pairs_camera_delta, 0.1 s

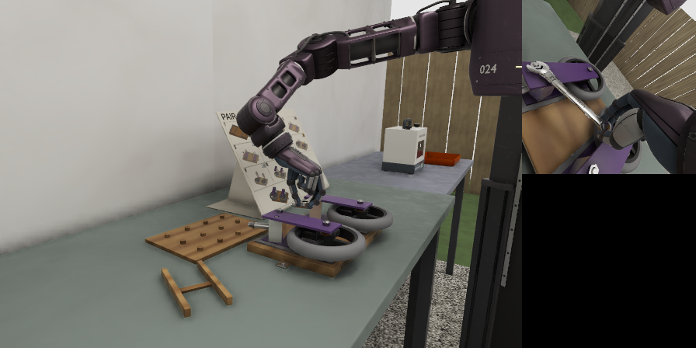R 91 57 745, 2 98 20, 97 2 -24, 13, tips 13 26 104, 20 51 105, 6 51 105, -9 36 47, -18 35 42. Base. Camera 307, 1 -98 -21

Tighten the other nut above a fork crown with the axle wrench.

position x=-15 y=-1 z=+7 rotation rx=-0.1 ry=+6.4 rz=+1.3 grip=-12 thumb thumb_x=+2 thumb_y=+17 thumb_z=-6 index index_x=-1 index_y=-9 index_z=-3 middle middle_x=-1 middle_y=-7 middle_z=-3 ring ring_x=+0 ring_y=+0 ring_z=+0 little little_x=+0 little_y=+0 little_z=+0 | base forward=+0 left=+0 turn_left=+0.0
